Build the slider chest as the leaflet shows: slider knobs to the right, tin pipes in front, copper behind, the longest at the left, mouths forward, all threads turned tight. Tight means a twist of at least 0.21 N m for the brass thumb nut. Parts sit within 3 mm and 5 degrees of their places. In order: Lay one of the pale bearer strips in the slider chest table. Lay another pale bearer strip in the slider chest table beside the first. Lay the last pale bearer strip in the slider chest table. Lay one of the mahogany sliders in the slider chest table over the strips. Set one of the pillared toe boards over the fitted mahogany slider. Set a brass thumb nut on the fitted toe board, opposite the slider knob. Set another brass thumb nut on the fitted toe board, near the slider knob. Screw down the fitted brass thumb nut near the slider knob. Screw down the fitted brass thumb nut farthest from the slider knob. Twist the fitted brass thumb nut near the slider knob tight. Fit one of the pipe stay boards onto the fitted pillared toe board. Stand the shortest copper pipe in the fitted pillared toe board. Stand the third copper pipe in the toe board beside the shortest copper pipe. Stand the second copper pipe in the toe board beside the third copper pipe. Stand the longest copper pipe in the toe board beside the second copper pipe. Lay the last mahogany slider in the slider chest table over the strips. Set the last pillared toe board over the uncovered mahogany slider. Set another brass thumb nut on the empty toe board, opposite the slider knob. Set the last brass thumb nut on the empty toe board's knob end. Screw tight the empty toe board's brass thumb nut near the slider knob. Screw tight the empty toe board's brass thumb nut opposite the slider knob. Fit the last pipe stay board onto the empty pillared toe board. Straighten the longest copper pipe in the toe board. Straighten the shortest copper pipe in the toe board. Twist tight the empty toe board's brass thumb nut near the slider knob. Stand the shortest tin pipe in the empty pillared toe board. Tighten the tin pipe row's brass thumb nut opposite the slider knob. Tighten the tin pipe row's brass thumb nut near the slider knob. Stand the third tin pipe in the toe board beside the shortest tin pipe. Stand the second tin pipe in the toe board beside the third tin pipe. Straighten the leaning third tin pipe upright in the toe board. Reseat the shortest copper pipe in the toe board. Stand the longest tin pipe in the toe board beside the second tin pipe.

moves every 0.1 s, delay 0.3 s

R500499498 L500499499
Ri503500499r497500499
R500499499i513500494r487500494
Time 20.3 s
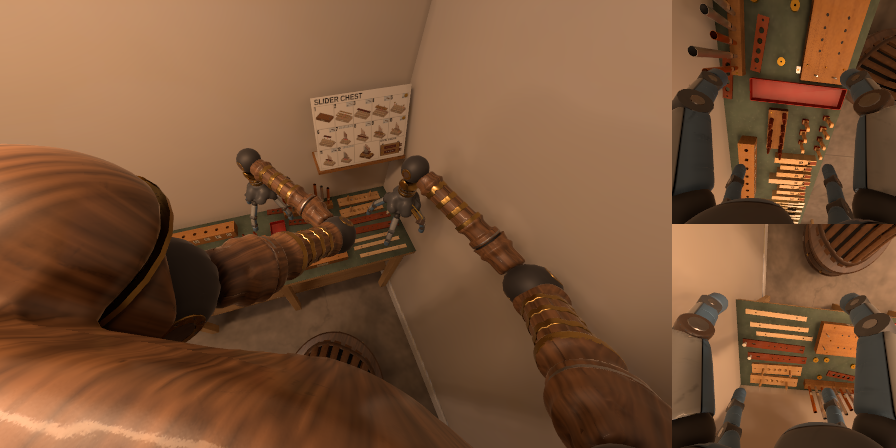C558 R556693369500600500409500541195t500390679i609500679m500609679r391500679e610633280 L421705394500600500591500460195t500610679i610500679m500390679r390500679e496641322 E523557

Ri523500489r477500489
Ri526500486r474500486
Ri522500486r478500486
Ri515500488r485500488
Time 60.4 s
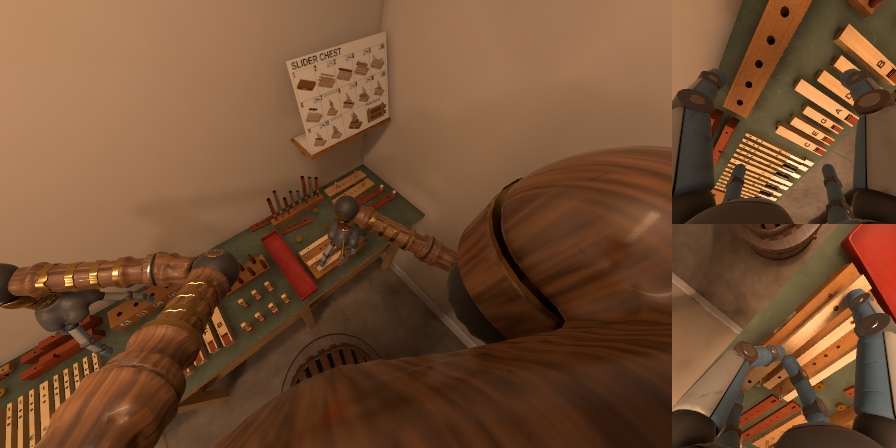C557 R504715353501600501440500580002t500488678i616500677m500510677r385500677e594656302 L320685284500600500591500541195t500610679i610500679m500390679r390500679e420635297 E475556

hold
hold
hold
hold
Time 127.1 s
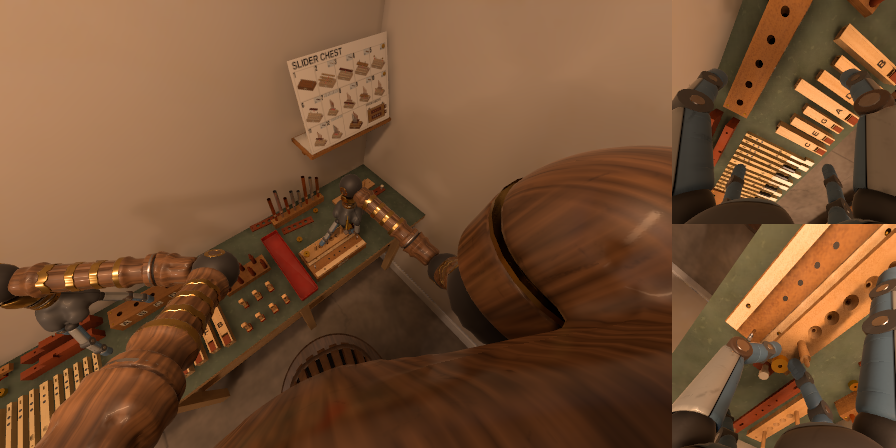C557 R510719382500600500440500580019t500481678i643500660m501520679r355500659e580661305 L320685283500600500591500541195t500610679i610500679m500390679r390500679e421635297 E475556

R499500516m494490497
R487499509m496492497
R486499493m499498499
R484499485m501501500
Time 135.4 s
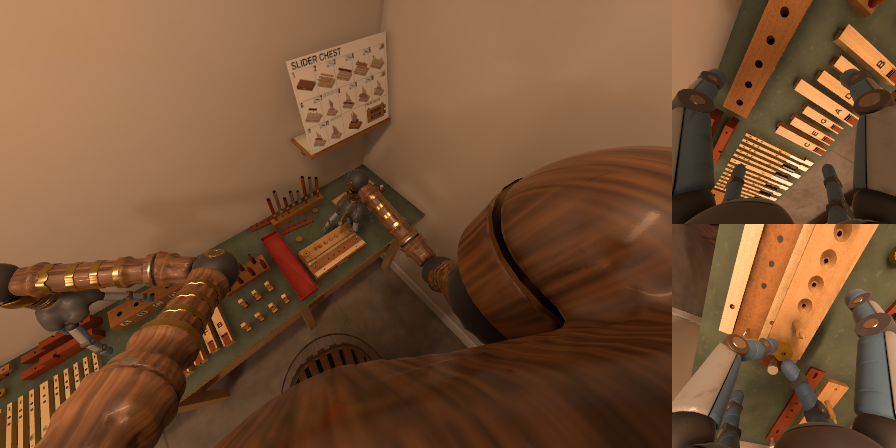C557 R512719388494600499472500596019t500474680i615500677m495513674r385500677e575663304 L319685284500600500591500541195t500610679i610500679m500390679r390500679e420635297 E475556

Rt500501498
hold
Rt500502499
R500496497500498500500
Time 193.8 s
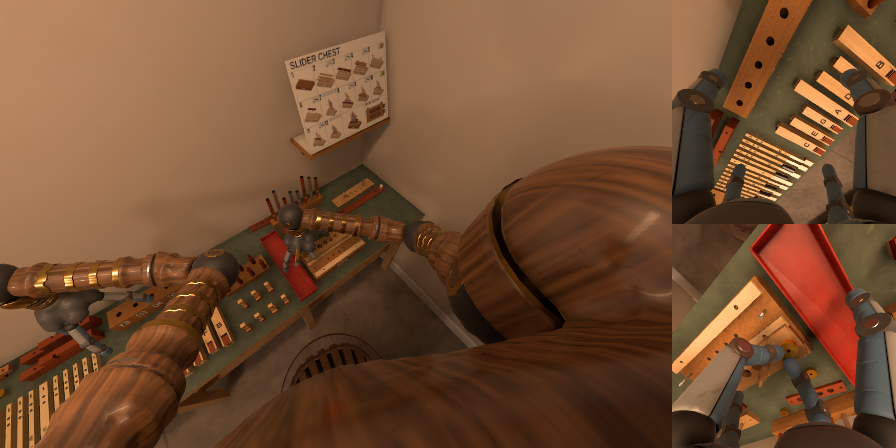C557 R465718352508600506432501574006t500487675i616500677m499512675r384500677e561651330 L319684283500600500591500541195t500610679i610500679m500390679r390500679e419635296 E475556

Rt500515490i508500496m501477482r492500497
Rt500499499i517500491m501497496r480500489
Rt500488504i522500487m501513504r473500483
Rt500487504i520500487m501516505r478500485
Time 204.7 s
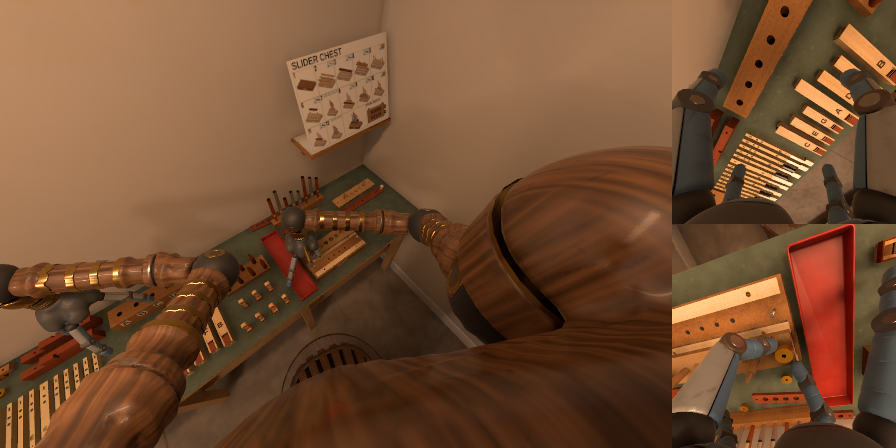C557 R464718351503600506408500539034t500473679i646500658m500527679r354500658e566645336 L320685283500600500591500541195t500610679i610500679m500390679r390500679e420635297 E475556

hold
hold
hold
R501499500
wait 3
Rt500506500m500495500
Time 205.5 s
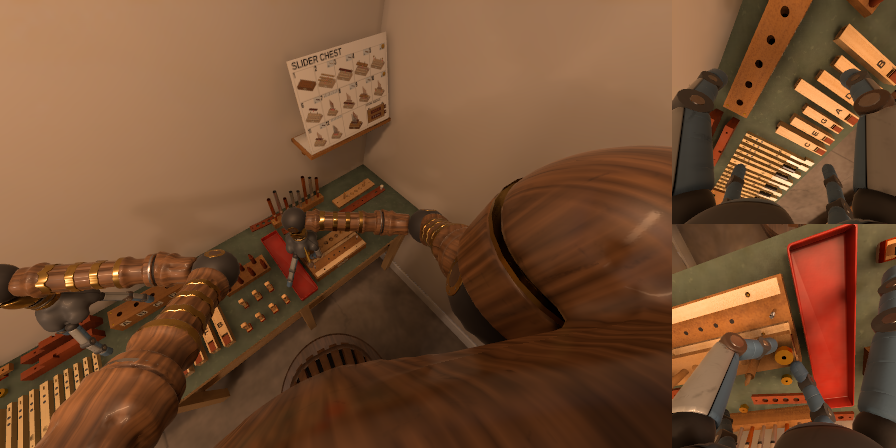C557 R464719351503600507408500539034t500473679i646500658m500527679r354500658e566645336 L320685283500600500591500541195t500610679i610500679m500390679r390500679e421635297 E475556

hold
Rt500506499m500495500
Rt500506500m500495500
Rt500501499m500495500
Rt500502499m500499499
Rt500513492i497500503m500482489r502500502
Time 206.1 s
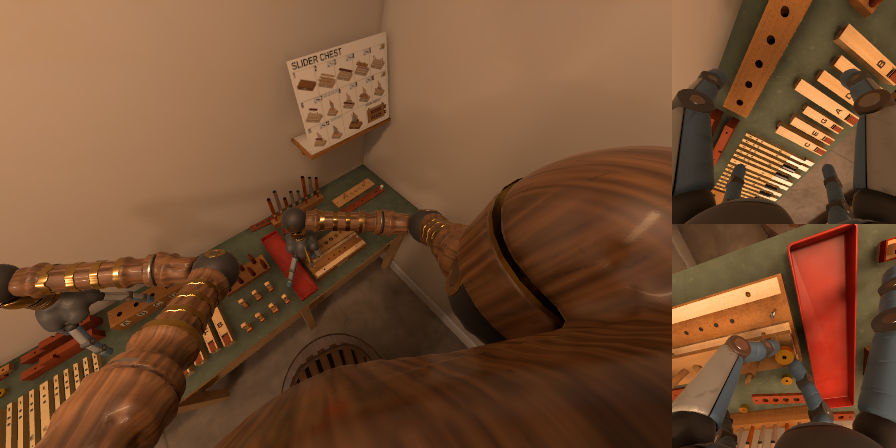C557 R464719351503600506408500539025t500478679i646500658m500523679r354500658e566645336 L320685283500600500591500541195t500610679i610500679m500390679r390500679e421635297 E475556

Rt500525485i493500506m500467477r506500505
Rt500532477m500457466r509500508
Rt500531478i492500506m500458468r509500507
Ri492500506r508500506
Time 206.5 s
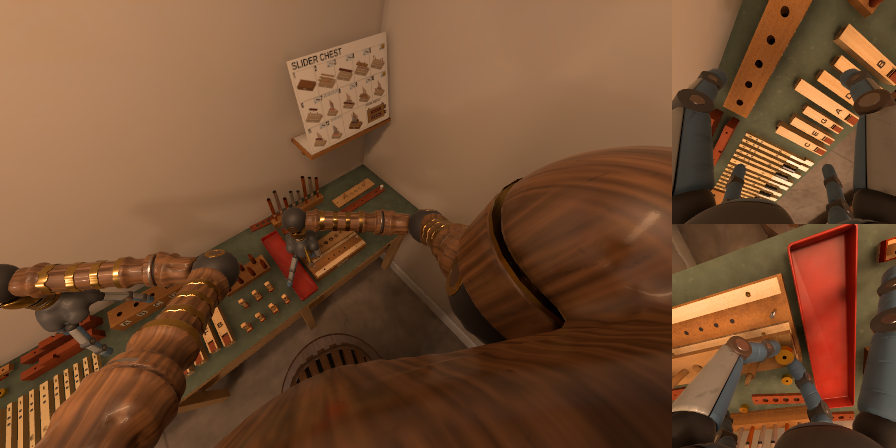C557 R465719351503600506408500539020t500480679i645500658m500520678r355500658e566645336 L320685283500600500591500541195t500610679i610500679m500390679r390500679e421635297 E475556

Rt500530479i492500506r508500506
Ri492500505r508500505
Ri492500505r508500505
Ri492500505
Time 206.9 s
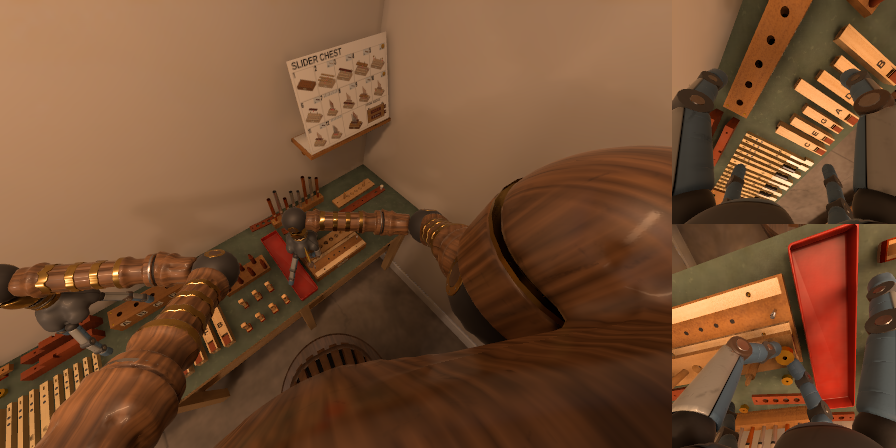C557 R465720351503600506408500539019t500481678i635500666m500519678r365500667e566645335 L320685283500600500591500541195t500610679i610500679m500390679r390500679e420635297 E475556

R499499499500502500500i492500505r506500504
R498499499500505500500i492500504r506500503
R498498499500507500500
R497499498500508501500
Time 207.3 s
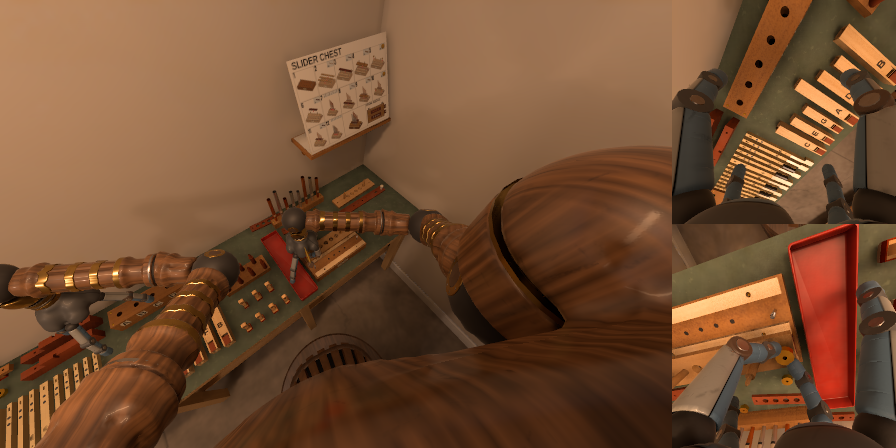C557 R465720351503600506408500539019t500481678i626500672m500519678r373500672e566645335 L320685283500600500591500541195t500610679i610500679m500390679r390500679e420635296 E475556

R496499497500507501500i496500501m497459468r503500501
Rr504500502
hold
hold
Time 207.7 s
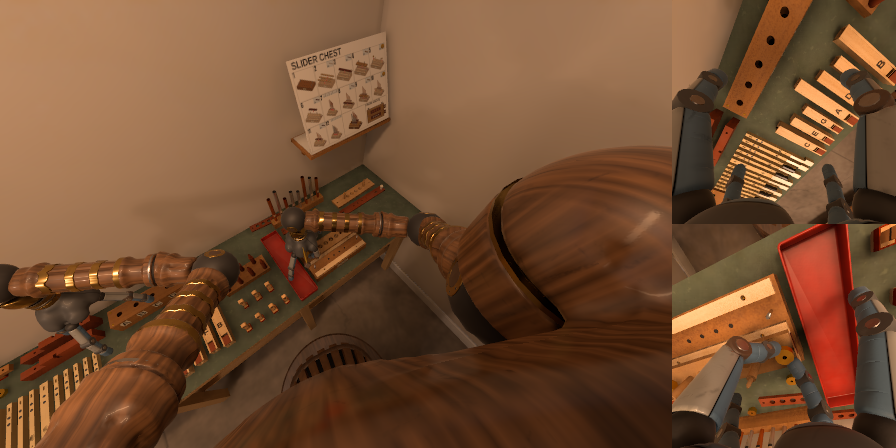C557 R464720351503600506413500549018t500480678i619500676m502519678r379500675e565647334 L320685283500600500591500541195t500610679i610500679m500390679r390500679e420635296 E475556

R496499497500506500500m496460469r502500501
R496499497500511500500
R496498497500508501500
Rm493461469
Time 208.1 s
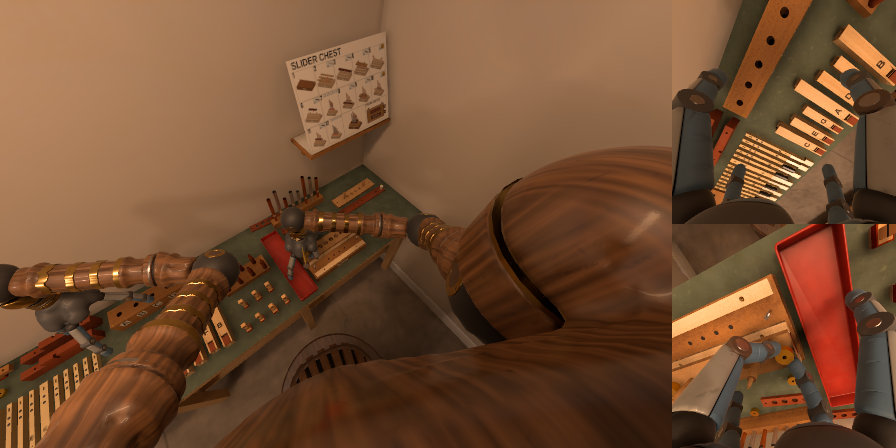C557 R464720351504600506414500551019t500480678i615500677m503519677r383500677e565647333 L320685283500600500591500541195t500610679i610500679m500390679r390500679e420635296 E475556

hold
hold
R495499496500506501500
R494499495500510501500
R494499495500508501500t501532478m491461470
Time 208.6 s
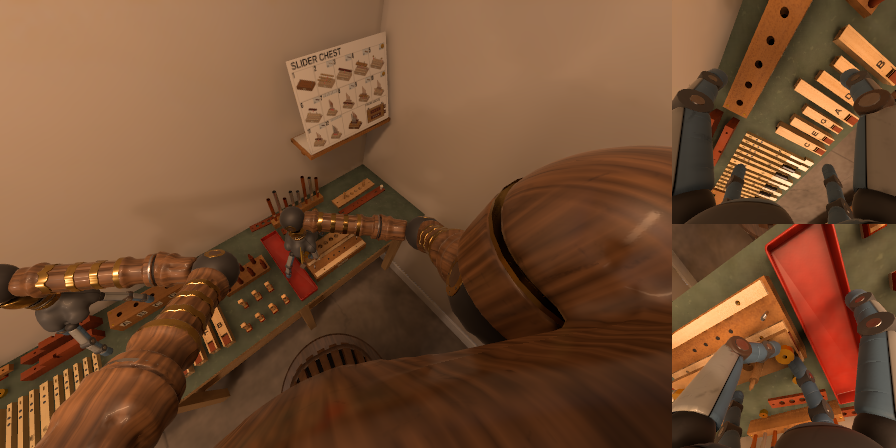C557 R464720351504600506419500558019t500480678i615500677m504518677r384500677e564649331 L319685283500600500591500541195t500610679i610500679m500390679r390500679e420635296 E475556

hold
Rm496460468
hold
hold
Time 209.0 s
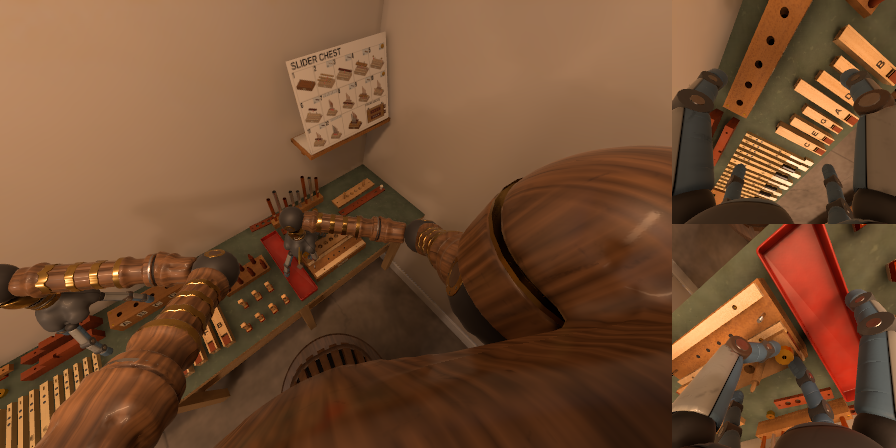C557 R464720351505600505424501565019t500480679i615500677m504518677r384500677e563651330 L319685283500600500591500541195t500610679i610500679m500390679r390500679e420635296 E475556

R494498496500505501500
R494498496500510501500
R494499496500512501500e493506495
R493499496500512501500e493505496
R493498495500508501500
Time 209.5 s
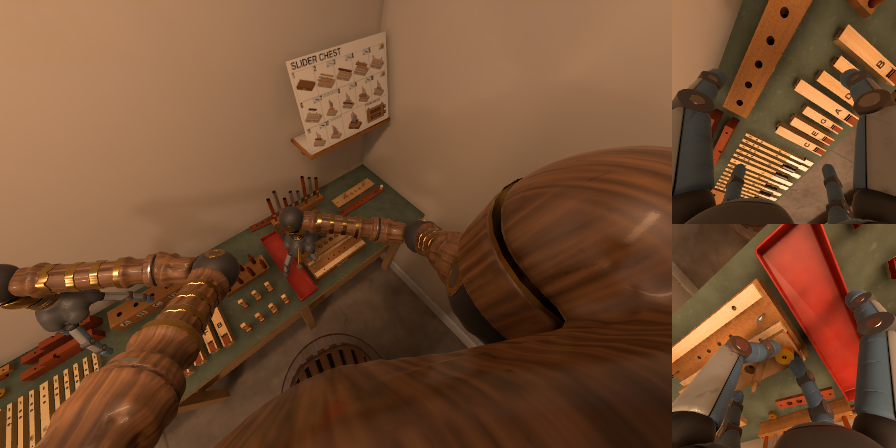C557 R464720351506600505426501567019t500480679i615500677m505518677r384500677e562651329 L319685283500600500591500541195t500610679i610500679m500390679r390500679e420635296 E475556

hold
hold
R492498494
R491498494
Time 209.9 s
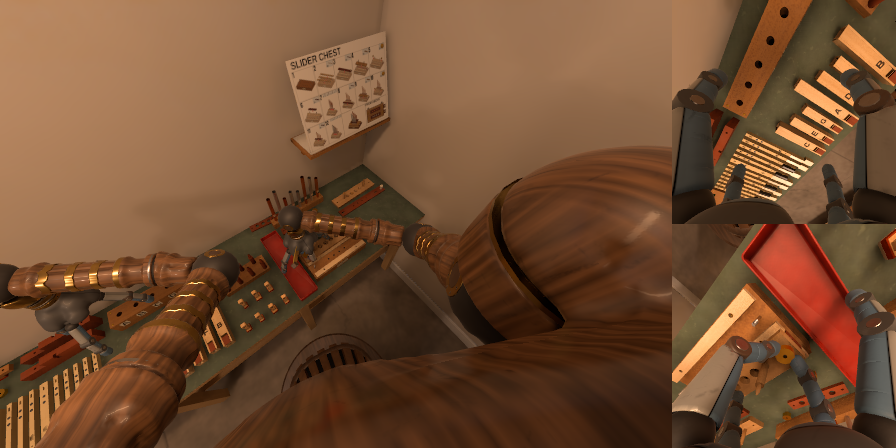C557 R464719351507600504436501577018t500480679i615500677m509518677r384500677e561653328 L319684283500600500591500541195t500610679i610500679m500390679r390500679e420635296 E475556

R491499494500501502500
hold
R491498494
hold
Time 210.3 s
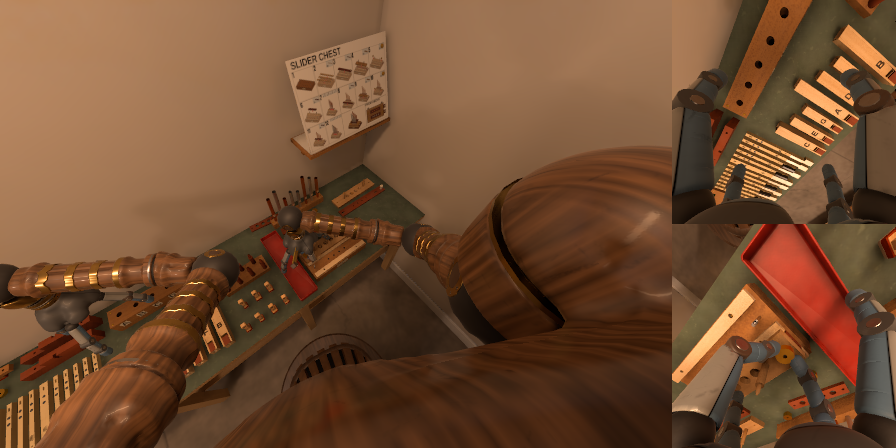C557 R464719351507600504436501577018t500480679i615500677m508518677r384500677e561653328 L319685283500600500591500541195t500610679i610500679m500390679r390500679e420635296 E475556

R491499494500502502500
R491499494500505502500
R490498494500507502500
R490499494500506502500
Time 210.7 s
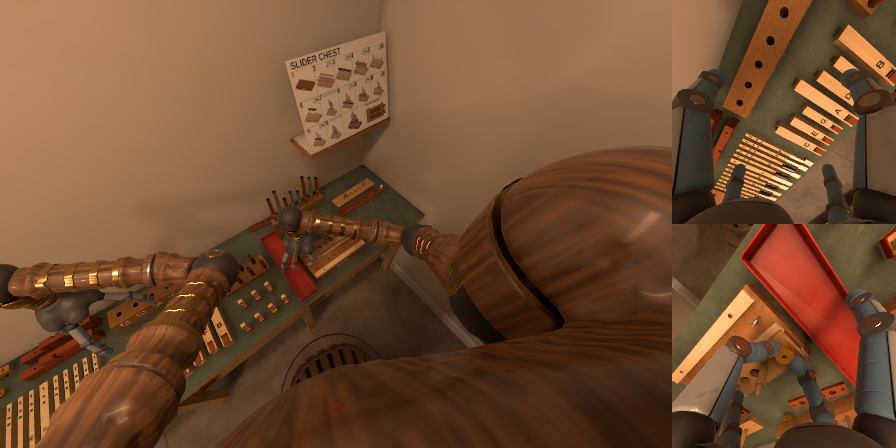C557 R464719351507600504437501577018t500479679i615500677m507517677r384500677e561653327 L319685283500600500591500541195t500610679i610500679m500390679r390500679e419635296 E475556

R492499496m493463471
R499498505t500525482m495485488
hold
Rt500496503i530500481m496519514r470500480
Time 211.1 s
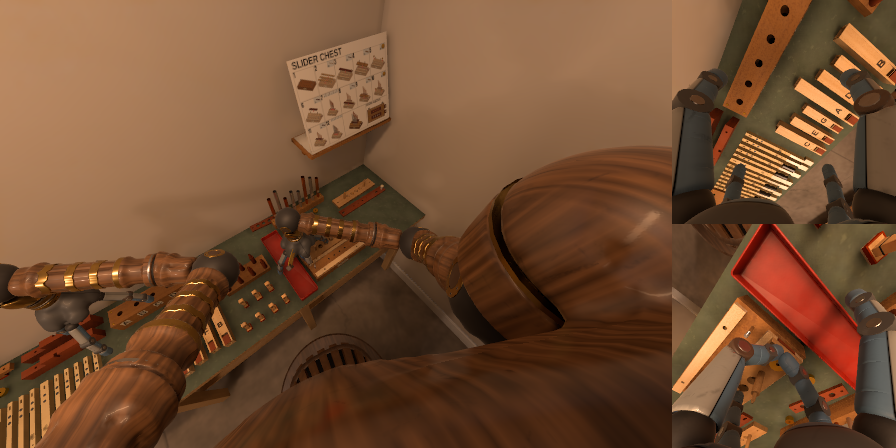C557 R462720349506600503442501581000t500486676i616500677m505498664r384500677e560655326 L320685284500600500591500541195t500610679i610500679m500390679r390500679e420635297 E475556

Rt500500503m496516514
Rt500504502i525500483
R504497503t500496501i509500493m497515507
R504487502501499499500t500488499m497517502
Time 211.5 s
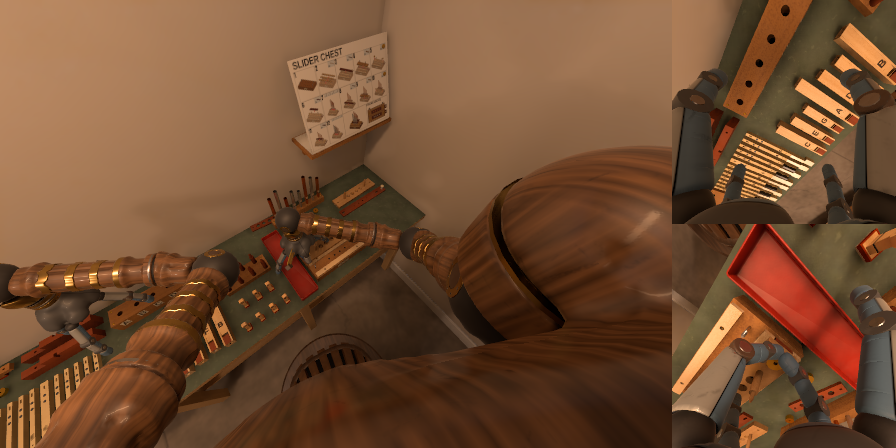C557 R461719349505600503443500582000t500486677i630500669m503502669r370500670e560655326 L320685284500600500591500541195t500610679i610500679m500390679r390500679e420635297 E475556

R507477504501498500500t500483499m499515501
R514470510499495501500t500488499m500508499
R522469517498494501500t500497501m501502500e518485514
R529473524498493501500t500502501e525483514
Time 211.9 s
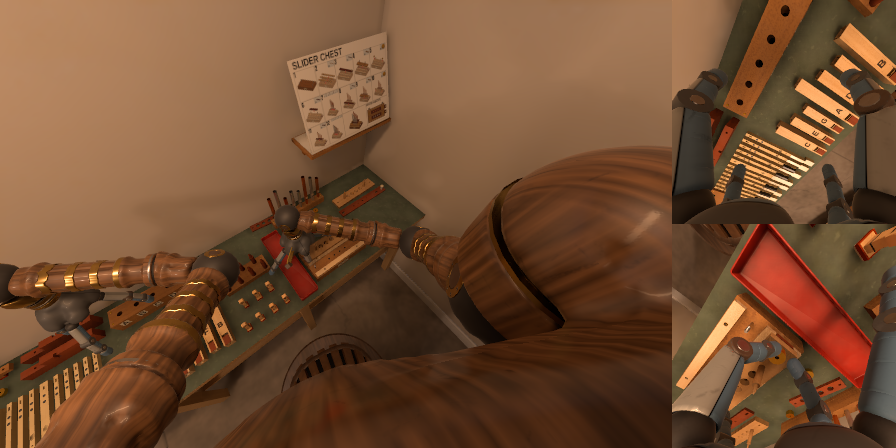C557 R462715349506600504442500582025t500478678i646500657m500523679r354500658e560654326 L320685284500600500591500541195t500610679i610500679m500390679r390500679e421635297 E475556

R534480528498493502500m500499500e529484510
R539488530497493502500t500502500
R542495531497493501500
R543499531498494501500
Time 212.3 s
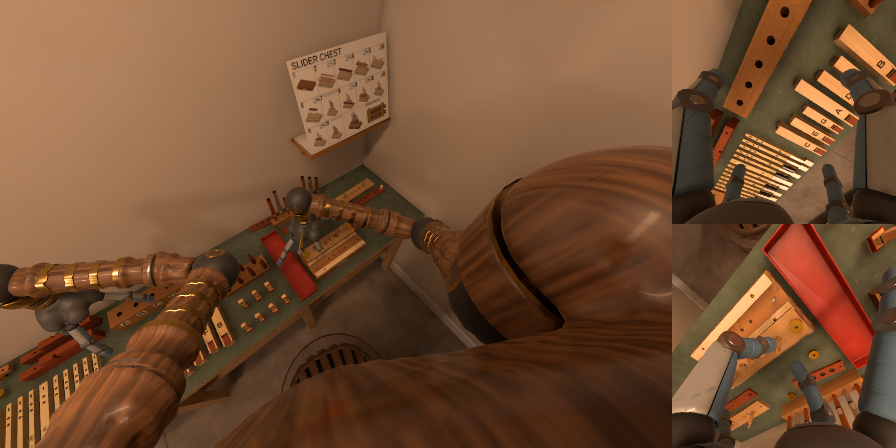C557 R472703358503600503435500576036t500472679i646500658m500528679r354500658e568649331 L320685283500600500591500541195t500610679i610500679m500390679r390500679e421635297 E475556

R543501531498494502500
R543505530498494502500e529486498
R542510530498494502500
R539516527498494502500
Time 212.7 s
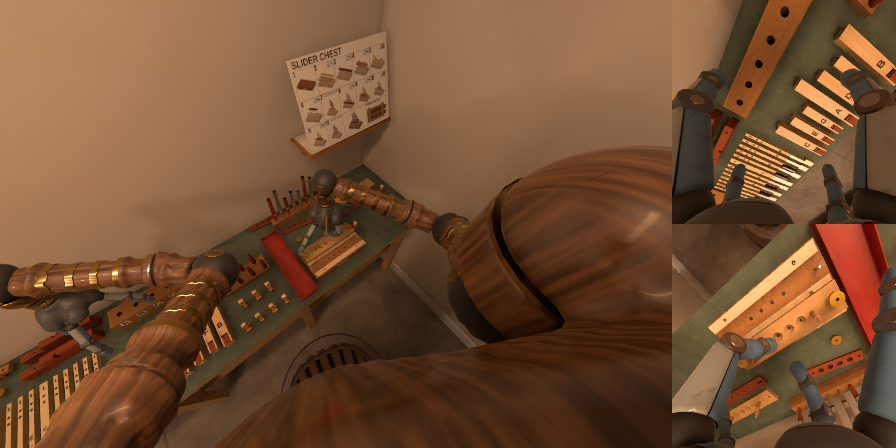C557 R490701371500600499427501568034t500473679i646500658m500527679r354500658e583643330 L320685283500600500591500541195t500610679i610500679m500390679r390500679e420635297 E475556

R532522522498495502500
R521526513499496501500
R510527505
R503522501
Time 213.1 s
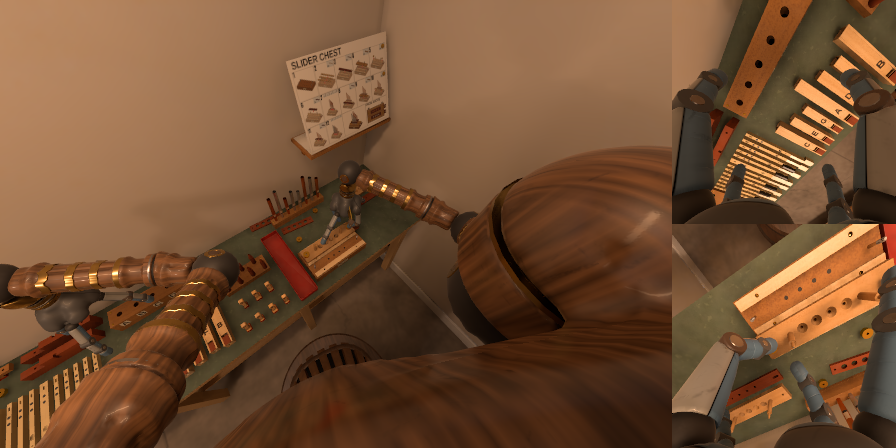C557 R507707384496600495421500561034t500473679i646500658m500527679r354500658e595639328 L320685283500600500591500541195t500610679i610500679m500390679r390500679e420635297 E475556

R500514499501500500500e497502500
R499506498
R500501499
hold
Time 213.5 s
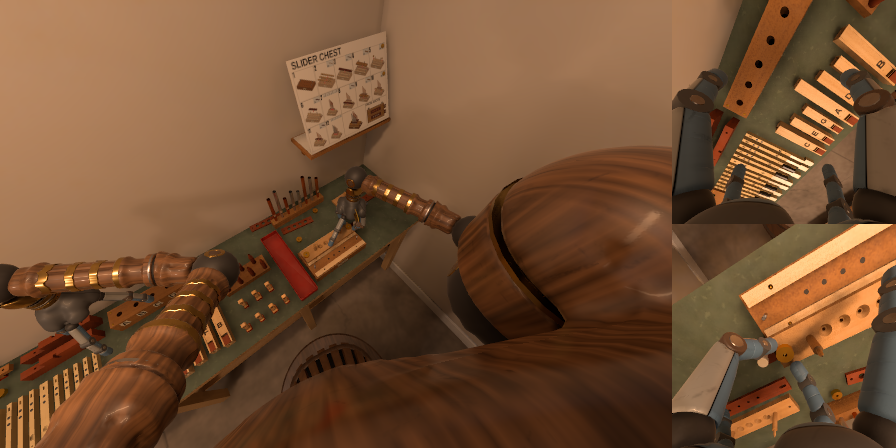C557 R512718386496600494419500559034t500473679i646500658m500527679r354500658e596641325 L320685283500600500591500541195t500610679i610500679m500390679r390500679e420635296 E475556

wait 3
R499499498
R499498498
hold
R500499499
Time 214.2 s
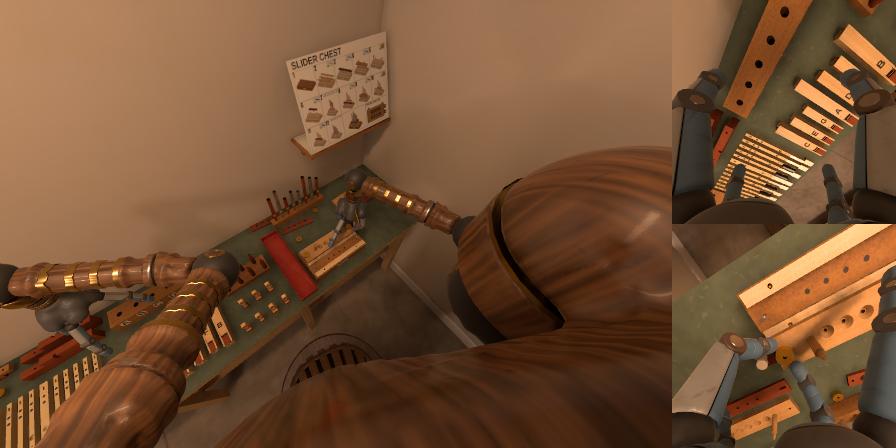C557 R512719386496600494419500559034t500473679i646500658m500527679r354500658e596641325 L320685283500600500591500541195t500610679i610500679m500390679r390500679e420635296 E475556

hold
Rt500501500m500498500
Rt500505500m500495500
Rt500505500m500495500
Rt500505500m500494500
Rt500501500m500494500
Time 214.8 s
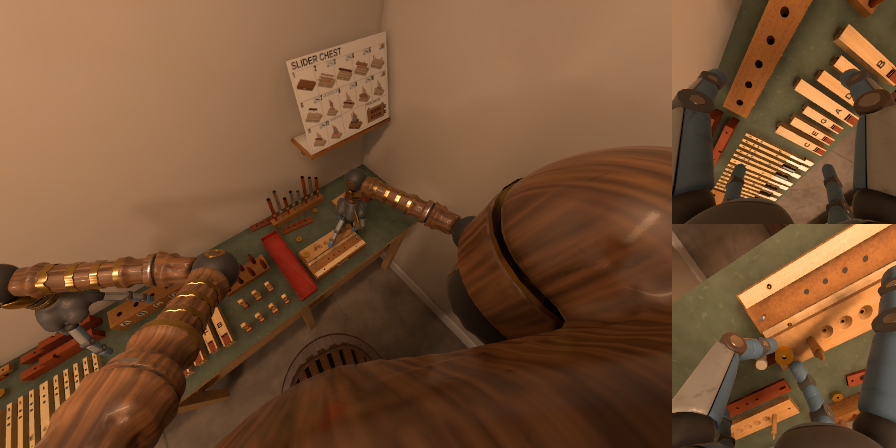C557 R511719386496600494419500559033t500474679i646500658m500526679r354500658e596641325 L320685283500600500591500541195t500610679i610500679m500390679r390500679e420635296 E475556

Rt500503498m500496498
Rt500515491i496500504m500479487r504500504
Rt500527483i492500506m500464474r508500506
Rt500532478m500457466
Rt500531479i492500506m500458467r508500506
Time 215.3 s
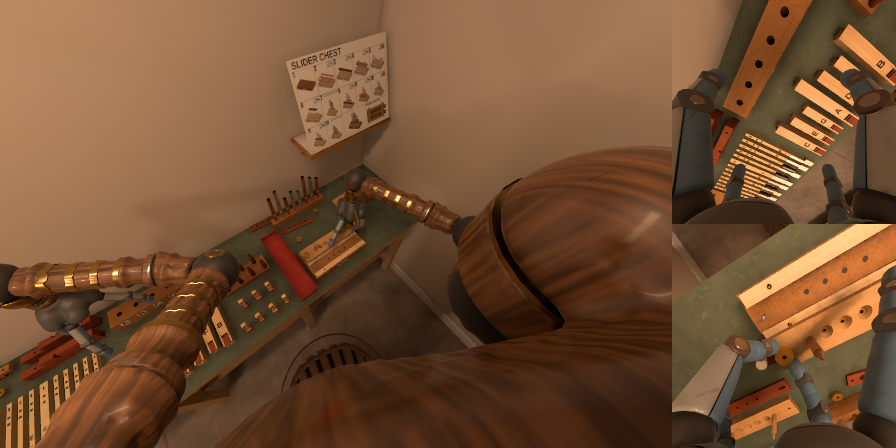C557 R511719386496600494419500559025t500477679i646500658m500522680r354500658e596641325 L320685283500600500591500541195t500610679i610500679m500390679r390500679e420635297 E475556

Rt500530480i492500506r508500506
Rt500529480i492500505r508500505
Ri492500505r508500505
Ri492500505r508500505
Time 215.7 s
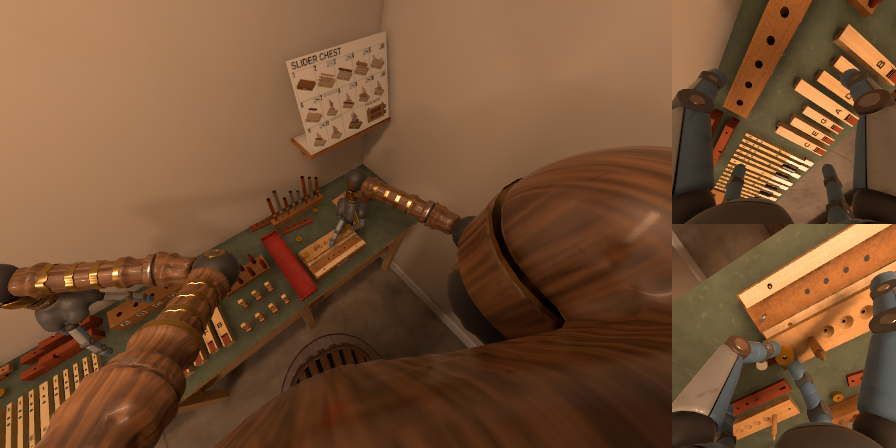C557 R511719386496600494419500559020t500480678i637500664m500520678r363500664e596641325 L320685283500600500591500541195t500610679i610500679m500390679r390500679e420635296 E475556

R498498498500502500500i492500505r508500505
R497498498500505500500i491500505r509500505
R497498498500507500500i491500504r509500504
R495498498500509500500
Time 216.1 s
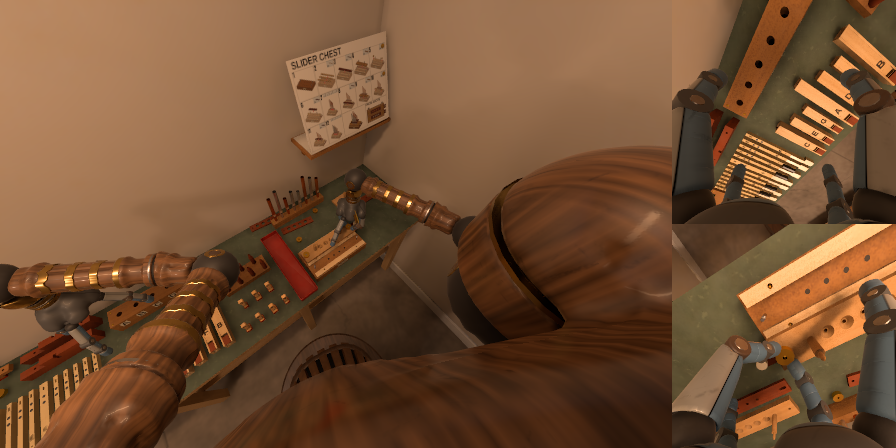C557 R511719386496600494419500559020t500480678i628500670m500520678r372500670e596641325 L320685283500600500591500541195t500610679i610500679m500390679r390500679e420635296 E475556

R495498497500511500500i496500502m498458467r505500502
R494498497500513501500i498500501m500460469
R494498496500510501500
Rm503462470
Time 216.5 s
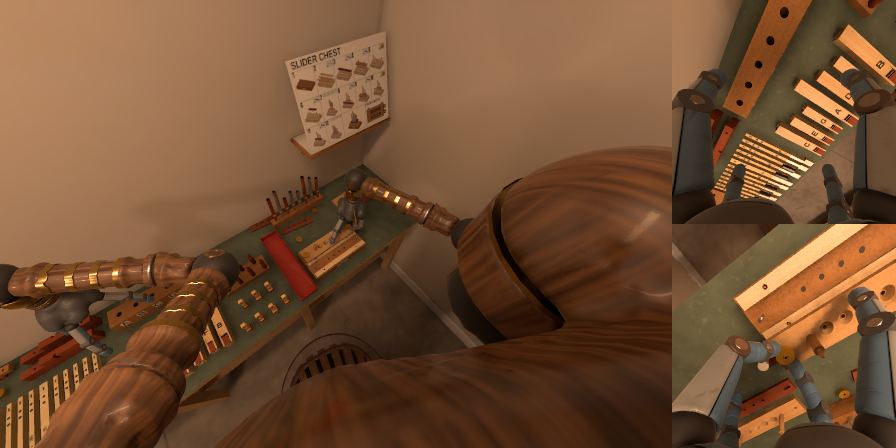C557 R511720387496600495425500566019t500480678i618500676m500519678r382500676e595642324 L319685283500600500591500541195t500610679i610500679m500390679r390500679e420635296 E475556

hold
hold
R492498495
R491498494
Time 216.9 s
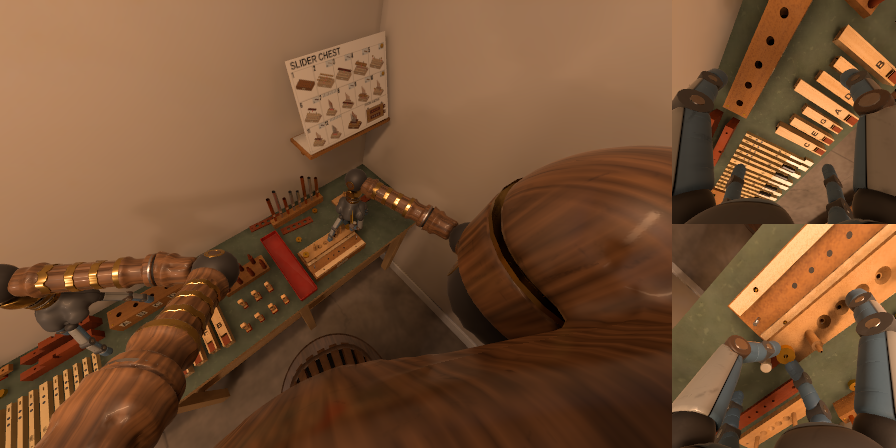C557 R511719387495600496434500575018t500480678i616500677m498517677r384500677e593644322 L319685283500600500591500541195t500610679i610500679m500390679r390500679e419635296 E475556

hold
Rm502461469
hold
hold
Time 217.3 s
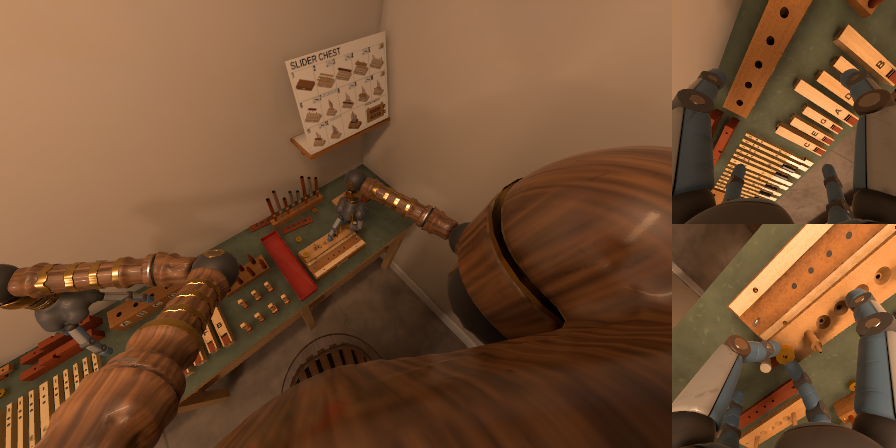C557 R511719386496600496434500575018t500479678i616500677m497517677r385500677e593644322 L319685283500600500591500541195t500610679i610500679m500390679r390500679e419635296 E475556

R492499495500507501500
R492499495500513501500
R492498495500510501500
Rm507461469
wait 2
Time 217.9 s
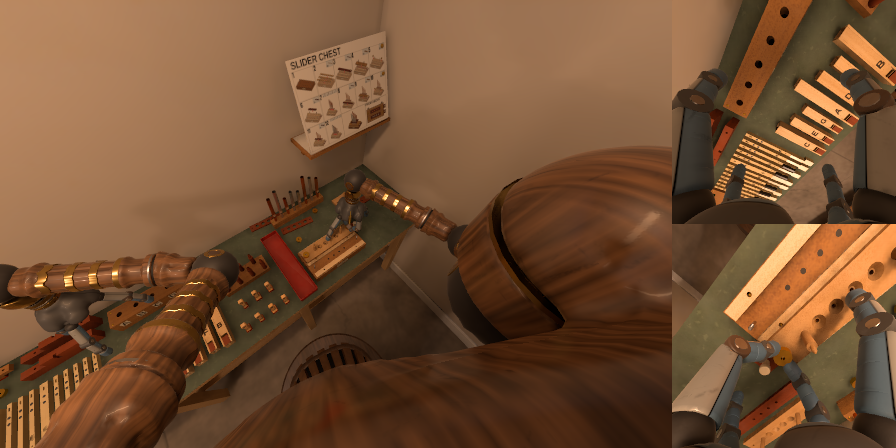C557 R510720386495600496439500579018t500479678i616500677m495517677r385500677e592646320 L319685283500600500591500541195t500610679i610500679m500390679r390500679e419635296 E475556

R496499499500506501500
R496499499500512501500e495504498
R496499499501514501500
R496499499501513501500
